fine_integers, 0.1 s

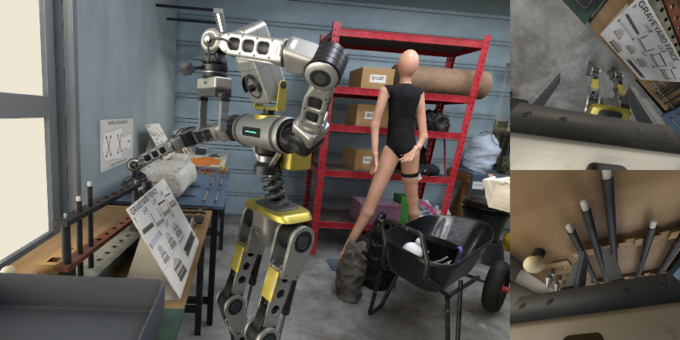R 326 -522 76, -29 18 -94, -51 -86 -1, 27. L 358 188 505, 0 0 -100, 0 -100 0, 110. Base. Camera 733 966 541, -55 -82 -17, -83 55 7
32598,-52207,7577,-28947,7906,5123,2672,35765,18785,50511,31409,14,1,11000,0,0,0

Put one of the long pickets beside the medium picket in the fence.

32206,-51975,6517,-28960,8048,5090,2672,35747,18790,50507,31412,14,-3,11000,0,1,2
